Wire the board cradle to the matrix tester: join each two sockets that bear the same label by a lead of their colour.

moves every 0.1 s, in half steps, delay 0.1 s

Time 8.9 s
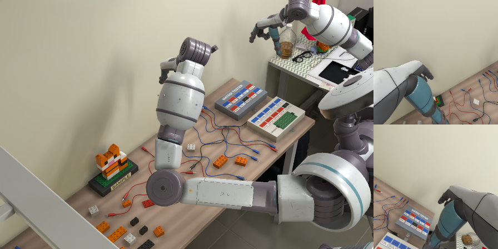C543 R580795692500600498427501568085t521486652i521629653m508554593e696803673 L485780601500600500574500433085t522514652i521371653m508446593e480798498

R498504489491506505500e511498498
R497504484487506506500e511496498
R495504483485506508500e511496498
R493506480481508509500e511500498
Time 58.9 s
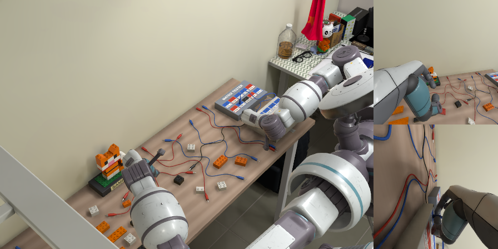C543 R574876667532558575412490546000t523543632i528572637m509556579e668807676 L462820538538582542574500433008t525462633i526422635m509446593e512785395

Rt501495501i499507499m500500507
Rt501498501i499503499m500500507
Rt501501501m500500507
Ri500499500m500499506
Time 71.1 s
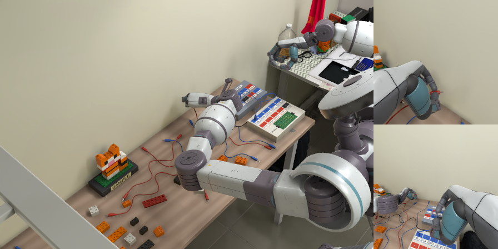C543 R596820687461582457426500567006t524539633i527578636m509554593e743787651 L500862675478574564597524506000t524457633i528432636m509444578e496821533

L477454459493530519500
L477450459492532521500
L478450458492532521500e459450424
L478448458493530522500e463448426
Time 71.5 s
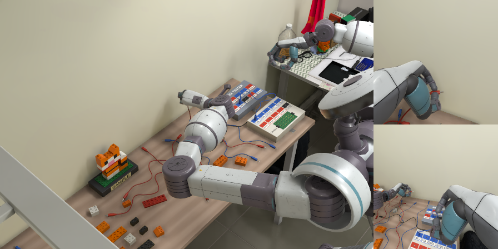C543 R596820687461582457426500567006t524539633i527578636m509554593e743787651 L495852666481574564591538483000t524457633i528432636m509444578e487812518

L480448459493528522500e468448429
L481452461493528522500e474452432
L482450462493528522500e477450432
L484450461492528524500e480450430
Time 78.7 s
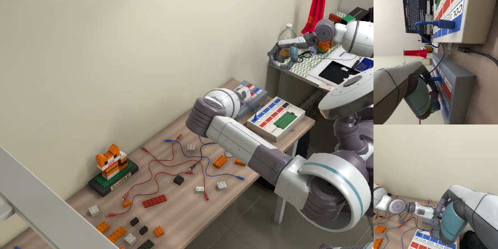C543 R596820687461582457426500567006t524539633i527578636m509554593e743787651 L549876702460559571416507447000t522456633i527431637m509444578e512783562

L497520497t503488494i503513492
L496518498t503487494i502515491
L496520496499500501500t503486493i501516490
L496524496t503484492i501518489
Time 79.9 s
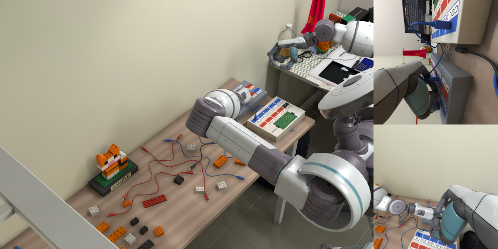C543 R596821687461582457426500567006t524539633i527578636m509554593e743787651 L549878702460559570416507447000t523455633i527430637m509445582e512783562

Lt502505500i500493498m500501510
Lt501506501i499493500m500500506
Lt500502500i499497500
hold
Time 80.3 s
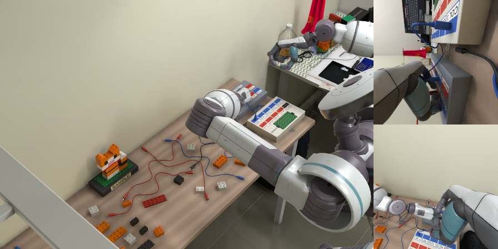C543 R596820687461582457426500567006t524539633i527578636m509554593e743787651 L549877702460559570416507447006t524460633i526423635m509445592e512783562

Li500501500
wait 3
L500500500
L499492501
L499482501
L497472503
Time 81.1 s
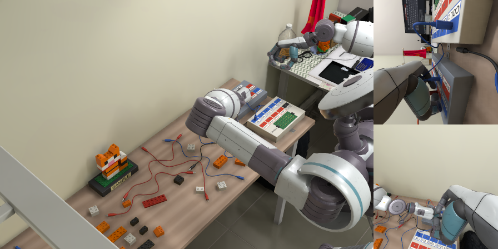C543 R596820687461582457426500567006t524539633i527578636m509554593e743787651 L548875702460558571416507447005t524460633i526423635m509445592e512781562

L496472501t500499500i500501500
L496478501t500496500i501505500
L499486501
L500494500t500496500i501505500
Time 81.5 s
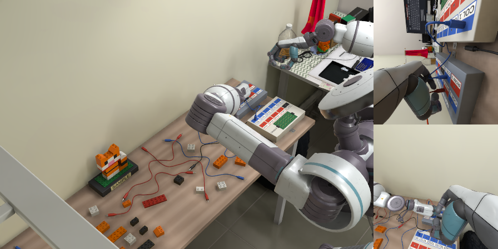C543 R596820687461582457426500567006t524539633i527578636m509554593e743787651 L548871702460559570416507447000t524457633i527427635m509445592e512777562

L500498500t500497500i500505500
Lt500497500i500505500
Lt500497500i499500500
Lt500497500i500499500
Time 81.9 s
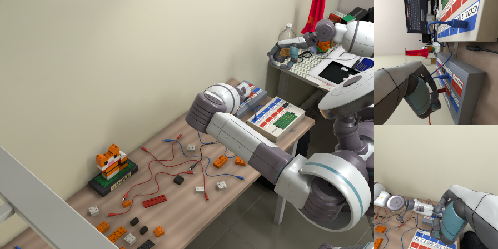C543 R596820687461582457426500567006t524539633i527578636m509554593e743787651 L548870702460559570416507447000t524454633i527431636m509445592e512777562

Lt500496500
L500504500t500496500
L500508500t500501500i500501500
L499512501t501498498i501505498m500500499
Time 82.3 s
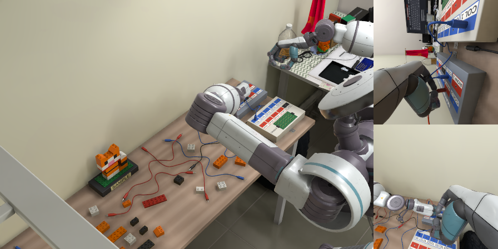C543 R596820687461582457426500567006t524539633i527578636m509554593e743787651 L548870702460558571416507447000t524451633i527429636m509445593e512777562

L499516501m500501497
L499518501t502497499
L499520499t502496499i501506497m500500497
L497522500m500500497
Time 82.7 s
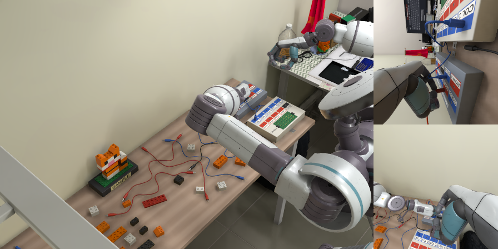C543 R596820687461582457426500567006t524539633i527578636m509554593e743787651 L548872702460559570416507447000t522451632i527429636m509446589e512779562

L496520501t503495499i501507496m500500497
L496522501
L496524501t504495499i502509496m500500498
hold
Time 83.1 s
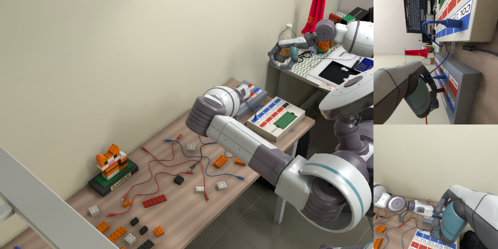C543 R596820686461582457426500567006t524539633i527578636m509554593e743787651 L548873702460558571416507446000t521450631i527429637m509446586e512780562

L496524501t504494498i502510495m500500498
hold
Lt504493498i502511494
L496522501
L499510501t505492497i503512493m500499498
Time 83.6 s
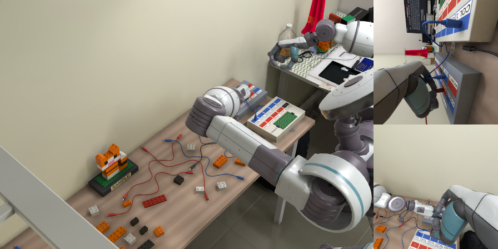C543 R596820686461582457426500567006t524539633i527578636m509554593e743787651 L548873702460558571416507446000t521450631i527429637m509446584e511781562

L500498500
L500496500t504496499i501508495m500500501
Lt502504500i499500497m500501506
Lt502510502i499494499m500500508
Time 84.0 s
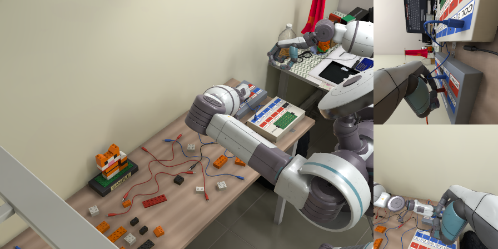C543 R596821687461582457426500567006t524539633i527578636m509554593e743787651 L548872702460559570416507446000t523451632i527429636m509446585e512779562

Lt501511502i499493499m500500507
hold
Lt500502500
hold
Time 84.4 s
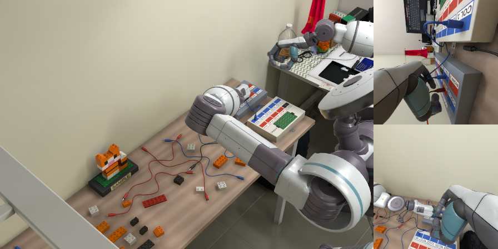C543 R596820687461582457426500567006t524539633i527578636m509554593e743787651 L547872702460559570416507447007t524461633i526422635m509446592e512779562

Li500500501
hold
Li500501500
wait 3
L502498496
L505492490
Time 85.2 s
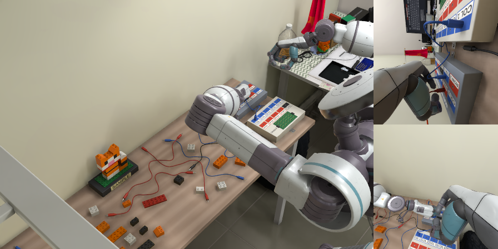C543 R596820687461582457426500567006t524539633i527578636m509554593e743787651 L548872702460559570416507447006t524461633i526423635m509446592e512778562

L509484484
L514478477
L516468473e499452490
L514458468e499442487
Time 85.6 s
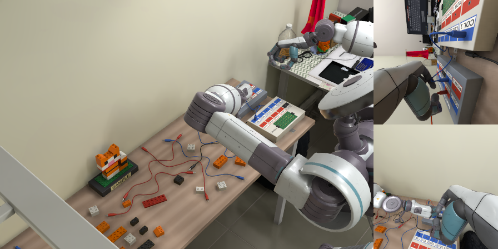C543 R596820687461582457426500567006t524539633i527578636m509554593e743787651 L550867698460558571416507447006t524461633i526423635m509446592e511772560

L509448462502496496500e493438477
Re500496500 L500444455502490490500e482446462
L484438447502484485500e462464443
Rt501499500i500501500 L472448436501480477500
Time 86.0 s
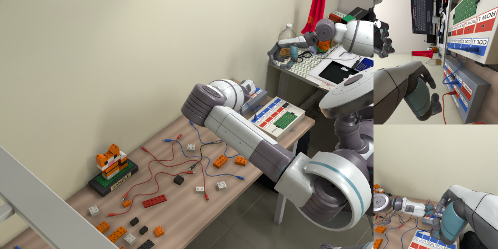C543 R596821687461582457426500567006t524539633i527578636m509554593e743787651 L550856688459560569420513441006t524461633i526423635m509446592e507761552

R493504495500498500500 L461448433503478473500
R486512488500494500500t500499500 L456454430504476472500
R474526477500486500500 L454462425504474472500e452494417
R462536470497480500500 L453466424504474472500
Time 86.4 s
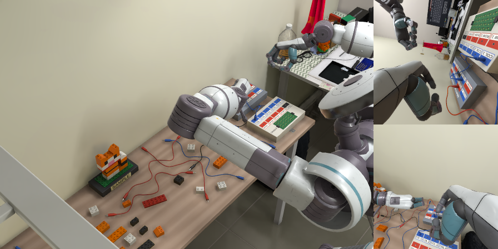C543 R593823684463582455422500563008t524538634i527579636m509554593e741787653 L542846673460566563436529429006t524461633i526423635m509446592e496759534

R447546459497474500500 L452470422503474473500
R436550450497470500500 L449474422503474473500e461510411
R429552442496468501500 L452476425503474473500e464506409
R429552442496466501500 L453480427503476473500e468512410
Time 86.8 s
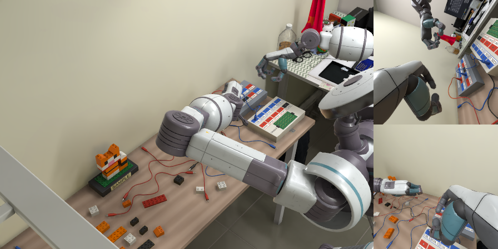C543 R581833674473580447411501546008t524538634i527579636m509554593e729791661 L532840656463573558457542420006t524461633i526423635m509446592e487760515

R431552441497466503500 L453480424504476475500e472514409
R431550441499468501500 L450480421504474475500e475510404
R434550444497468500500e415526534 L449484419504474472500e483514403
R436550447497470500500e412524531 L449484419504474472500e484516401
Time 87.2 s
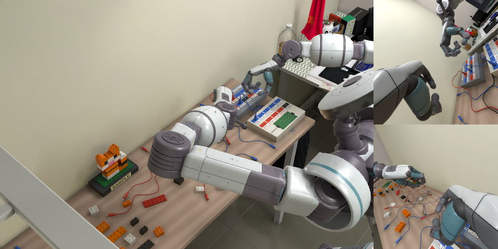C543 R567844661487579440403501523008t524538634i527579636m509554593e711796669 L522836639467578553482550415006t524461633i526423635m509446592e481763495

R436554447496470501500e409528528 L449484419504474472500e486514400
R438562446496468501500e405538523 L449488417503474473500e493516399
R438564448497466503500e401544519 L449484419503474473500e498512399
R440568451499468501500e399546513 L448484418503474473500e503512398
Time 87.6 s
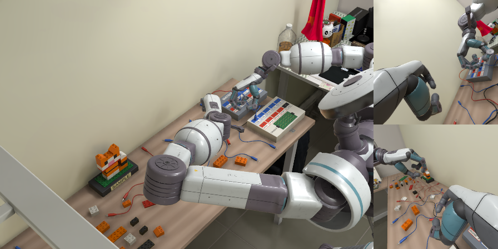C543 R554856650501578437400500499008t524538634i527579636m509554593e692803674 L512833622474582550509554416006t524461633i526423635m509446592e480767473

R447574456497470500500e403548506 L449488417503474470500e508512398
R454574464497472500500e414548500 L449486417504474472500e515512400
R469572474499478501500e432542496 L450488421503474473500e516512405
R481566482499486501500 L453490424501476475500e520510409
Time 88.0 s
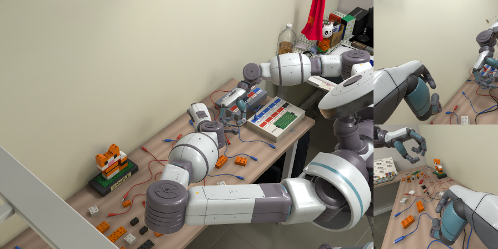C543 R545872642514576437402500479008t524538634i527579636m509554593e673813674 L501830604482586548536552422006t524461633i526423635m509446592e482770452

R492554494500494500500 L455488422503476473500e525512405
R497546497500498500500 L452490420503474473500e529516407
R500530500 L448488415503474473500e535518404
R501522499 L448490415503474473500e539516409
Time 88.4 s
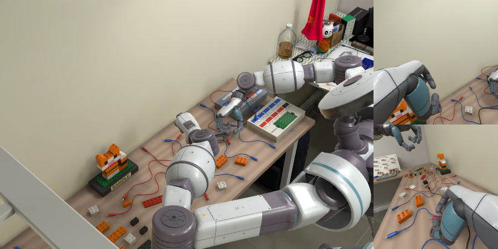C543 R544882641516576437403500476008t524538634i527579636m509554593e670818673 L491828587490587548558544432006t524461633i526423635m509446592e489773431

R500508500 L449488417503474473500
L449490417503474473500
L448490418504474472500
L446490416504472472500
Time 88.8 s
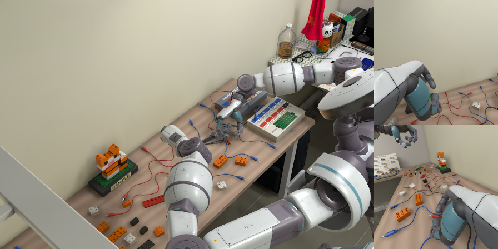C543 R544883641515576437403500476008t524538634i527579636m509554593e670819673 L481826570499587550578532446006t524461633i526423635m509446592e498779413

L448488415503474473500
L449488417502474472500
L452488420503474473500
L454488425503476476500
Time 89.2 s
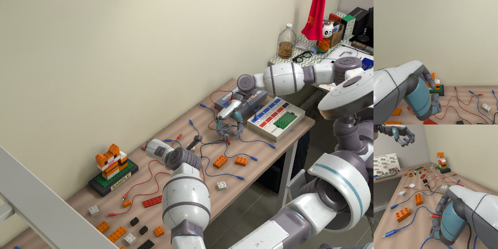C543 R544883641515576437403500476008t524538634i527579636m509554593e670819673 L471823552506585553592516464006t524461633i526423635m509446592e508786399

L458486430503478476500
L461486436501480477500
L470490452501486483500
L482494471500492492500
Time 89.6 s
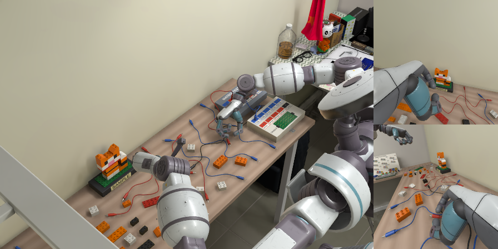C543 R544883641515576437403500476008t524538634i527579636m509554593e670819673 L463821539512582556597502477006t524461633i526423635m509446592e515790392

L491498487500494497500
hold
hold
hold
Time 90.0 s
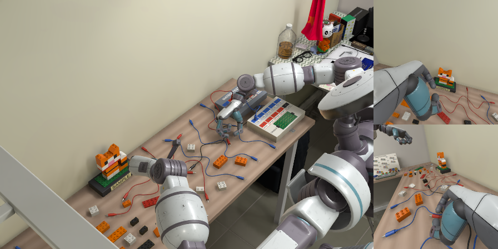C543 R544883641515576437403500476008t524538634i527579636m509554593e670819673 L462820537511582556598500480006t524461633i526423635m509446592e516791391

hold
R496504496
R490506492
R488512489
R488516487
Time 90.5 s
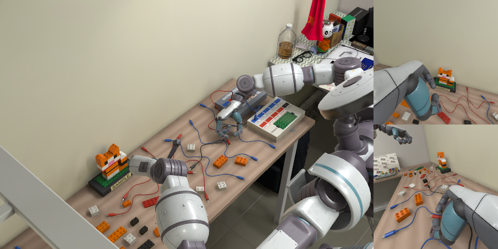C543 R543884640515576437403500476008t524538634i527579636m509554593e668820673 L462820537511582556598500480006t524461633i526423635m509446592e516791391

R492518491
R496516496
R500512500
R500508500
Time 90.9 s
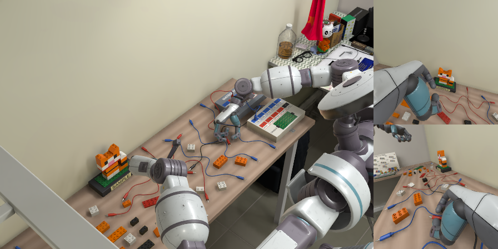C543 R542887638516576437403500476008t524538634i527579636m509554593e667822673 L462820537511582556598500480006t524461633i526423635m509446592e516791391

R500504500
hold
R500500500t500502500i500498500
Rt500505500i500495500
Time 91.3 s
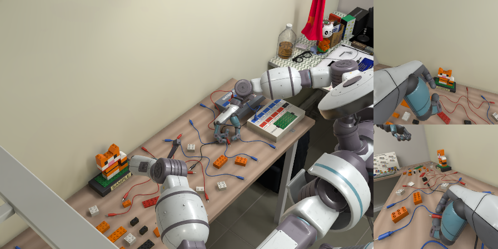C543 R542888639515576437403500476008t524538634i527579636m509554593e667822673 L462820537511582556598500480006t524461633i526423635m509446592e516791391

Ri500495500
Rt500504500i500495500
Rt500503500i501495500
Rt500503500i501495500
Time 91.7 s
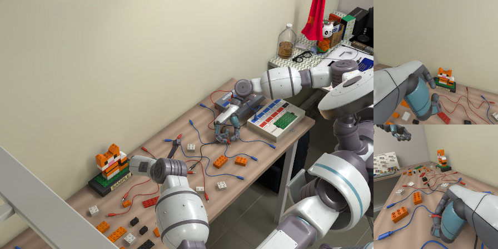C543 R542888639515576437403500476000t524544634i527572636m509554593e667822673 L462820537511582556598500480006t524461633i526423635m509446592e516791391

Rt500503500i501495500
Rt500500499i500498499
Rt500502497i500497497m500500498
Rt501505496i501495496m500499496
